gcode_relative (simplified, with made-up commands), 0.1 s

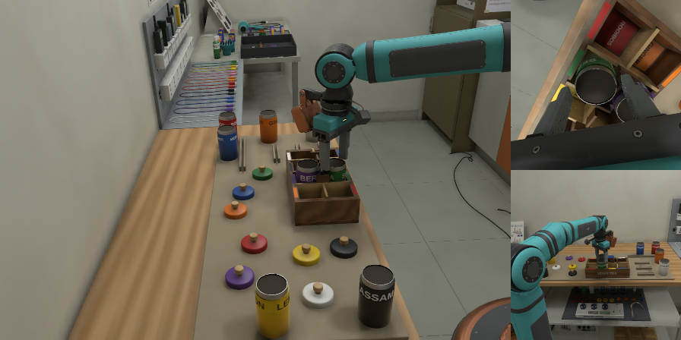R 632 -11 973, 0 -1 -100, 45 89 -1, 63. Camera 497 961 1466, 29 -84 -47, -95 -30 -5

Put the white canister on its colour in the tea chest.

G91 G1 X5.9 Y-18.2 Z5.1 A0.0 B0.0 C0.0 S71.1
